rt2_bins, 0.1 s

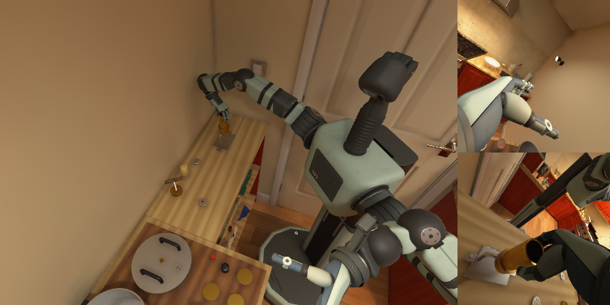R 281 -599 176, -2 0 -100, -47 88 0, 47, tips 13 11 104, 18 72 105, 3 68 105, -11 61 102. L 501 310 631, 90 -44 1, -44 -90 5, 81, tips 13 10 103, 18 -89 104, 3 -89 105, -11 -90 102. Base. Camera 610 388 1078, -23 -62 -75, -94 35 0

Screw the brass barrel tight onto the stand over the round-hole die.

0 128 129 128 128 129 166 53 128 127 128 128 131 128 128 131 128 128 130 128 128 128 128 128 128 128 0 128 128 128 128 128 128 128 128 128 128 128 128 128 128 128
